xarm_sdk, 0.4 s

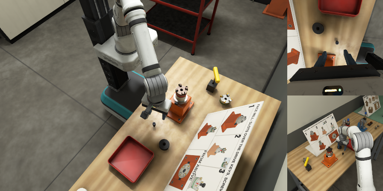R 517 -329 112, 0 0 -100, -98 -20 0, 56. Base. Camera 743 -632 864, -37 39 -84, 80 60 -8
arm.set_servo_cartesian([516.6, -328.8, 112.2, -179.9, -0.1, -78.3])
arm.set_gripper_position(433)
base.move(0.0, 0.0, 0.0)

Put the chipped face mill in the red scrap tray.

arm.set_servo_cartesian([546.9, -250.3, 195.7, -180.0, 0.2, -85.4])
arm.set_gripper_position(482)
